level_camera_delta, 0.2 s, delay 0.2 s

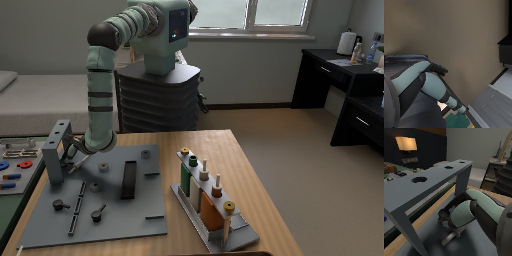R -402 547 753, -63 74 -23, -34 0 94, 11, tips 13 22 104, 13 55 105, 5 37 58. L 113 657 1515, 53 10 -84, -17 -96 -22, 81, tips 13 10 103, 18 -89 104, 3 -90 105. Base. Camera 1469, 2 47 88, 100 -4 0

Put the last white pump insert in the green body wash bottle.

R554494534501492500489t501515496i502487496m500500497 L500500500500500500500 B500500500
